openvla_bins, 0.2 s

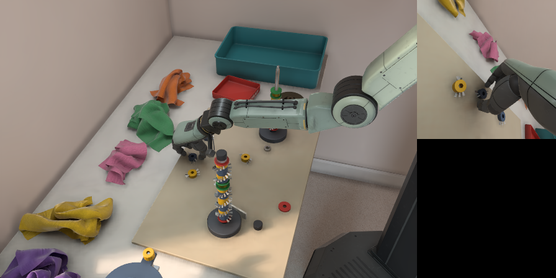R -54 49 1312, 14 54 83, -94 -18 27, 25, tips 20 26 149, 20 87 150, 8 53 90, -13 48 80. Camera 960, -5 -73 -68

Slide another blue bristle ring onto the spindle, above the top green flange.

128 131 132 128 128 128 42 128 129 128 128 126 128 128 128 128 128 128 128
